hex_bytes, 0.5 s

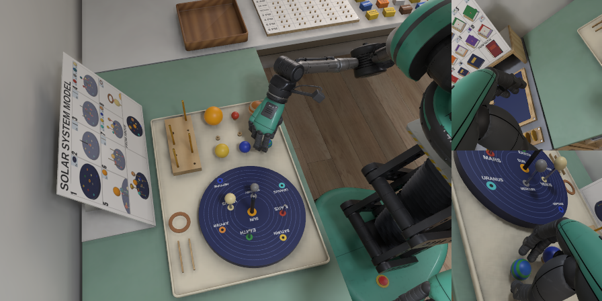R 106 875 598, 0 100 1, -56 1 -83, 34, tips 15 23 124, 24 72 125, 6 71 125, -10 41 66, -21 39 60. L 294 591 111, 0 100 0, 94 0 35, 96, tips 15 12 123, 21 -106 124, 4 -106 125, -12 -107 122, -28 -104 102. Base. Camera 911, -1 84 54, 100 2 0

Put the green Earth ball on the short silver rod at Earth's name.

8027FF8148028037E3C9680384C8018007A98007FF7B0805800800800800800800800800800800800800000800800800800800800800800800800800800800800800800800800
